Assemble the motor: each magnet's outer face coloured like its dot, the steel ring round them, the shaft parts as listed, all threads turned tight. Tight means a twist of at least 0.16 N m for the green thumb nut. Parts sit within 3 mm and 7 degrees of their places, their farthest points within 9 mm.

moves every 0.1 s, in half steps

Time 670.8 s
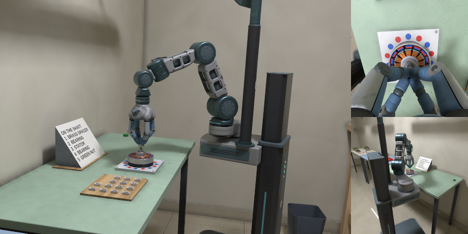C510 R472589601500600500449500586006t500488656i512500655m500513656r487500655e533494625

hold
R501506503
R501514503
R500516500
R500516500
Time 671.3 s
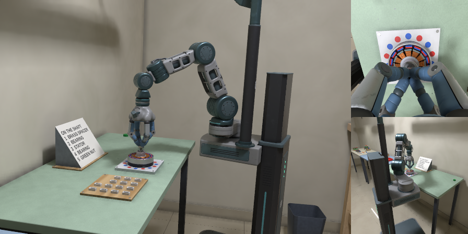C510 R472591601500600500449500586006t500488656i512500655m500513656r487500655e533494625

R500518500
R499522502
R499520502
R499520502
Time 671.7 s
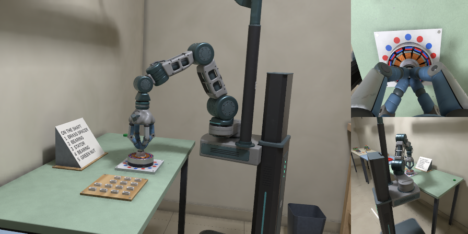C510 R472594601500600500449500586006t500488656i512500655m500513655r487500655e531495624

R499522502
R499522502
R499518502
hold
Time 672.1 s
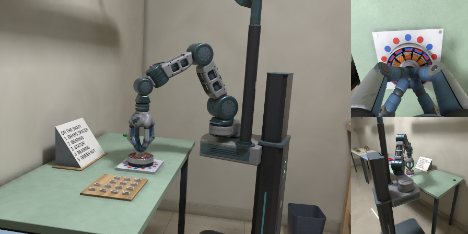C510 R472596601500600500449500586006t500488656i512500655m500513655r487500655e530495624

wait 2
R499508502t500507496i488500493m500488493r512500493
R499502502t500499499i498500498m500498498r502500498
Rt500489501i510500501m500510501r490500501
R499498502t500486502i514500502m500514502r486500502
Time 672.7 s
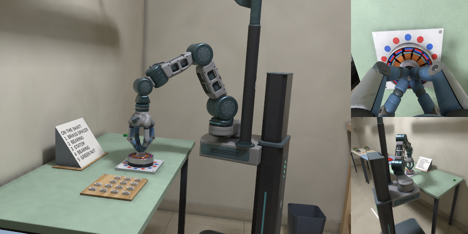C510 R472596601500600500449500586009t500486655i514500654m500514655r486500655e530495624

R500484500t500485503i513500503m500514503r486500503
R500470500t500492502m500507502r493500502
R498462510t500498501
R496464526500496500500t500501500
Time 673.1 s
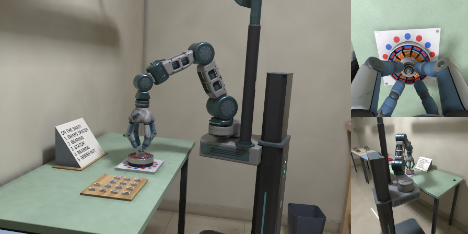C510 R472591602500600500449500586036t500472658i526500657m500526658r473500657e532494625

R486472555500490500500
R480480580500482500500
R477488594500472500500
R478494597500464500500
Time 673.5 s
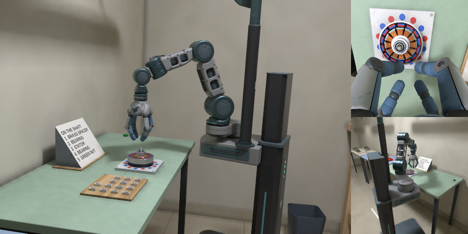C510 R469587614499600500441500581035t500473658i526500657m500527658r473500658e532492632

R478498595503462499500
R477500592503462499500
R478502590500460500500
R477500592500460500500
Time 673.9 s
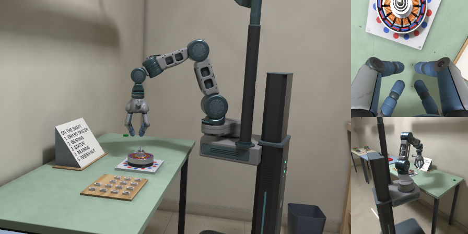C510 R463587636499600500419500558035t500473658i526500657m500527658r473500658e529491641

R477498592500462500500e478502532
R478500590500462500500
R479500589502460501500
R477500592502460501500
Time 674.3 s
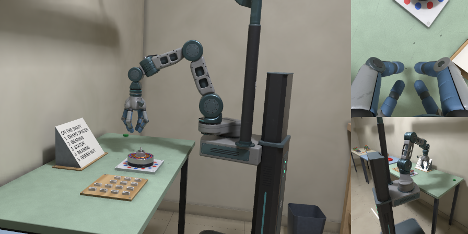C510 R458587655499600500406500533035t500473658i526500657m500527658r473500658e524491648

R477500592500460500500
R477500592500460500500
R478500590500460500500
R478500590502462501500
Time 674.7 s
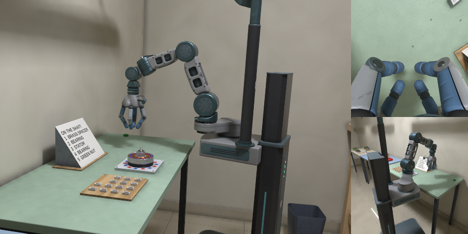C510 R453586674500600499400500505035t500473658i526500657m500527658r473500658e517492659

R478500590502462501500
R477500592500460500500
R477500592500460500500
R478500590500460500500
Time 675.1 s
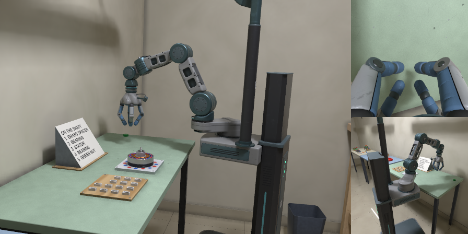C510 R448586694500600499403500476035t500473658i526500657m500527658r473500658e511495670

R478500590502462501500
R478500590501462503500
R477500592500460500500
R477500592500460500500
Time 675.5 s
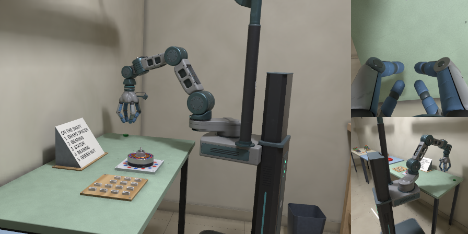C510 R444586710500600499412500453035t500473658i526500657m500527658r473500658e505498683

R478506590500460500500
R479512589501462503500
R480526587501462503500
R480542580500464500500e470546557
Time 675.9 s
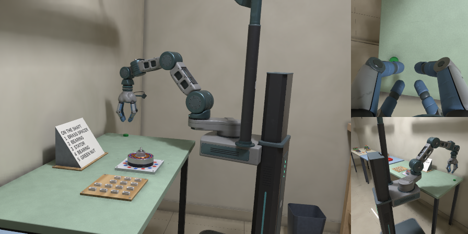C510 R438589731500600499431500428035t500473658i526500657m500527658r473500658e498505696

R485562563500472500500
R490572541501480503500
R494560519501488503500
R500542506
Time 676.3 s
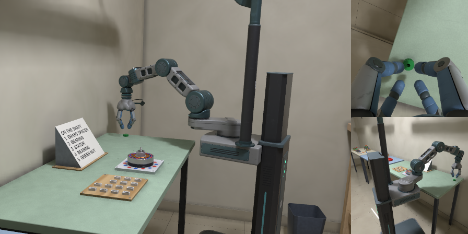C510 R436601741500600499443499418035t500473658i526500657m500527658r473500658e493513705

R500522500
hold
hold
hold
